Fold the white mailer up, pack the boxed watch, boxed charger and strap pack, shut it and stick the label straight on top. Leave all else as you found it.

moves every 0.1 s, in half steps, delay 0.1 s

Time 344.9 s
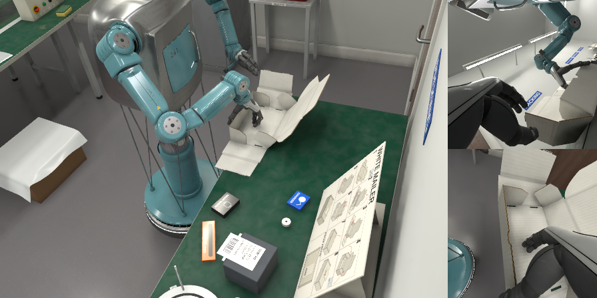C544 R492758559459591498586539533095t515494624i521604625m504603625e436712505 L511745626554530421513589543039t515481624i521426626m504426625e472699714

Rt500501500 L587522467493508505500
Rt500502500m500525493 L591518458495504503500
Rm499522494 L588518455497504504500
Rm499519495 L565520445498504502500
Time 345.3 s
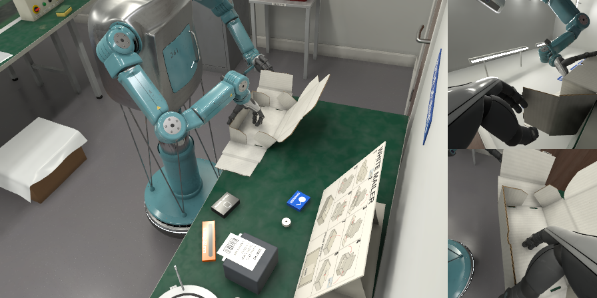C544 R492758559460592498586538533096t516493624i521604625m505611623e436712505 L528749619547526416514592536039t515481624i521426626m504426625e480709702

Rm499517496 L533524429
Rm499515497 L504526423500500502500
Rm500512499 L483522426502500502500
Rm500509500 L478504441511500498500e501502492
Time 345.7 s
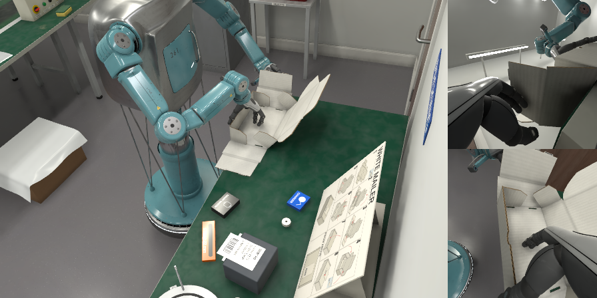C544 R492757559461592498587537533096t516494624i521604625m503616622e435712505 L533754604545525415513593535039t515481624i521426626m504426625e482716690

Rt499501500m501505501 L485480461522500492500
Rm501502501 L491470472528500489500
Rm502501501 L489470472530500489500
Rm502499501 L489478474530500491500
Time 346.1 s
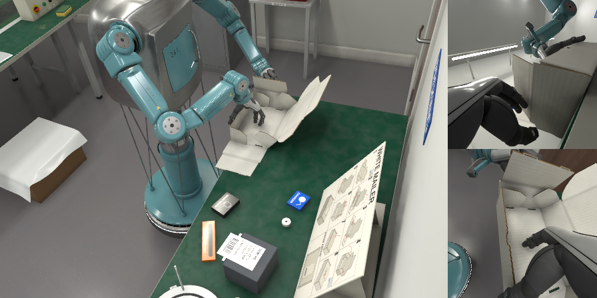C544 R493757559462593498587536533096t516494624i521604625m503616624e435712505 L530750596547536419518585549039t515481624i521427625m504426625e483711696

Rt498501500m502497501 L490486476530500489500
Rm502495502 L492490476530502489500
Rm502493502 L491492474530502489500
Rm502491503 L491494474530500489500
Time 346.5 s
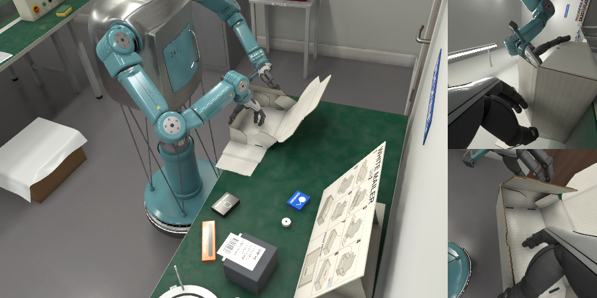C544 R493757559462592498587536533096t517493623i521604625m503615623e435712505 L528748592550547427524573564038t515481624i521428625m504426625e484708699

R488520498m502489503 L491498474528500489500i501497500
R484508499m502487504 L493500482520500493500
R480494500t497502500m502485504 L496504489i501496500
R479476504504510511500t498500500m501488503 L499506496504500501500
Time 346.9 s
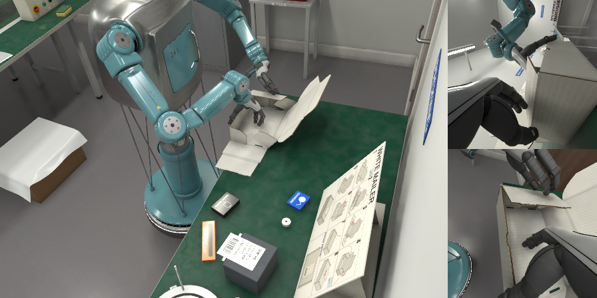C544 R492757559460592498586539533096t515494624i521604625m505607625e435712505 L526746588554556437529558577038t515481624i521428625m504426625e485708699

R482458507511522506500t500496500m500496500 Li501496501
R485456503516530503500t501495500m499503499
R489460496516534501500m499505498
R488464490516534501500m499504499 Li501500501
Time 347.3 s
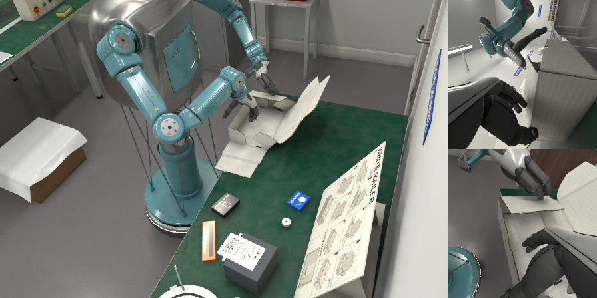C544 R488749560458590512590539521096t514490623i521604625m505601626e431712503 L526747588554557438529557577040t515481624i521424625m504426625e485707699

R488464486516534501500
R489464484516534501500
R489464482516532501500 Li501500500
R492476488510522500500
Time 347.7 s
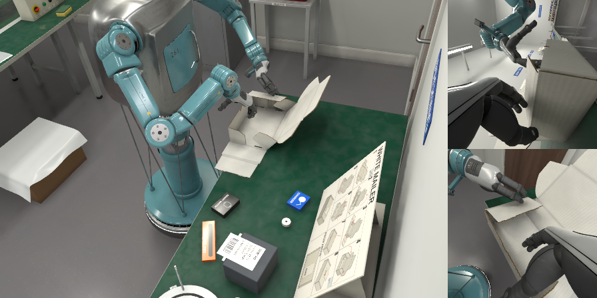C544 R486741558464587532593537503096t515489623i521604625m504604625e424713499 L526746588554557438529557577040t515481624i521425626m504426625e485707699

Li501501500
Li501501500
hold
Li500501499
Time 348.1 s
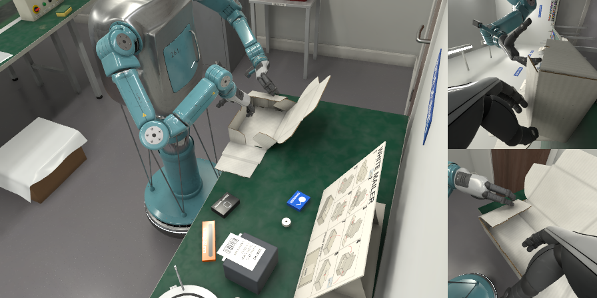C544 R485739558466586537593537498096t515489623i521604625m504604625e423713498 L526746588554557438529557577040t515481624i521425626m504426625e485707699

R501498496506504499500t500498500i500502500m500502500
R498492487517512497500 Li500501499
R496488477525520494500 Li501502500
R497486473529526495500
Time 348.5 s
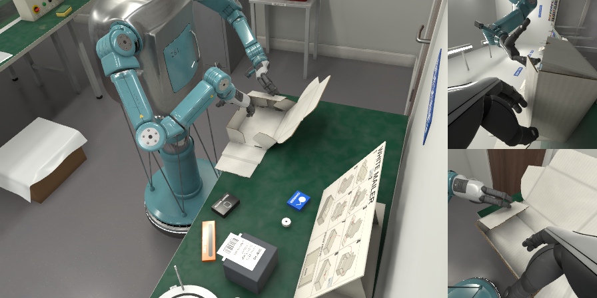C544 R485738556472583549593536494096t515487623i521604625m504606625e417714496 L526747587554557438529557577040t515481624i521425625m504426625e485707699

R499486473529526495500 Li501503500
R503486472529526495500
R505490470528524493500 Li500503500
R507496471529522487500
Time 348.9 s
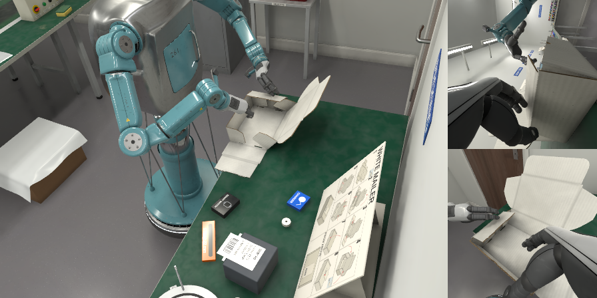C544 R486734550486571569593534484096t515488623i521604625m504606625e405714494 L526746587554557438529557577040t515481624i521425625m504426625e485707699

R509502475530518483500
R511508474530518483500 Li500503500
R515508472530518481500 Li500504500
R518508471530518481500
